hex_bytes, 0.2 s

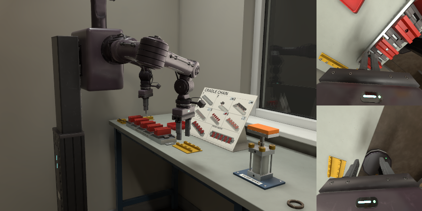R 106 341 1217, 0 100 0, -58 0 -82, 59. L -78 345 1854, 0 100 0, -44 1 -90, 8. Base. Camera 471, 0 17 98, 100 0 0

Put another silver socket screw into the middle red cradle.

80080080080080080075A91A9A37EC805801A33FF5800800800
